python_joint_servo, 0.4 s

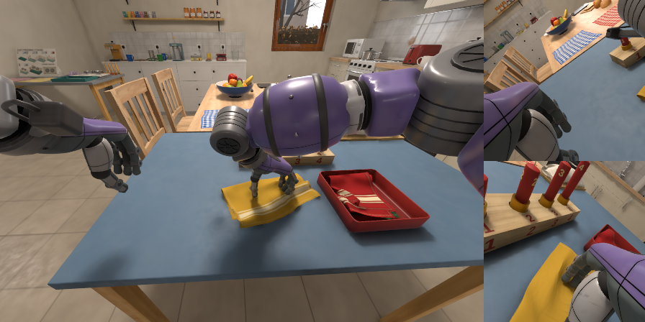R joints 147 17 -112 96 -96 104 -34, 560 -95 15, 1 -1 -100, 31 -95 1, 68, tips 15 5 124, 21 88 126, 4 88 125, -13 87 122. L joints 148 66 -81 138 74 -89 71, 473 189 143, 9 0 -100, -100 -1 -9, 25, tips 15 -27 124, 21 -67 125, 4 -67 125, -12 -67 122. Torso joints 201. Base. Camera 235 -4 336, 82 -4 -57, -5 -100 0
right.servo_j([2.566, 0.293, -1.951, 1.673, -1.669, 1.807, -0.595])
right.gripper.move(0.068)
right.move_thumb(0.015, 0.005, 0.124)
right.move_index(0.021, 0.088, 0.126)
right.move_middle(0.004, 0.088, 0.125)
right.move_ring(-0.013, 0.087, 0.122)
left.servo_j([2.590, 1.156, -1.421, 2.405, 1.297, -1.545, 1.245])
left.gripper.move(0.025)
left.move_thumb(0.015, -0.027, 0.124)
left.move_index(0.021, -0.067, 0.125)
left.move_middle(0.004, -0.067, 0.125)
left.move_ring(-0.012, -0.067, 0.122)
torso.move(0.201)
base.move(0.000, 0.000, 0.000)

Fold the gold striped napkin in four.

right.servo_j([2.563, 0.293, -1.953, 1.672, -1.671, 1.805, -0.595])
right.gripper.move(0.045)
right.move_thumb(0.016, 0.022, 0.123)
right.move_index(0.021, 0.077, 0.125)
right.move_middle(0.004, 0.079, 0.124)
right.move_ring(-0.013, 0.077, 0.122)
left.servo_j([2.590, 1.155, -1.421, 2.404, 1.297, -1.545, 1.245])
left.gripper.move(0.026)
left.move_thumb(0.015, -0.026, 0.125)
left.move_ring(-0.012, -0.068, 0.122)
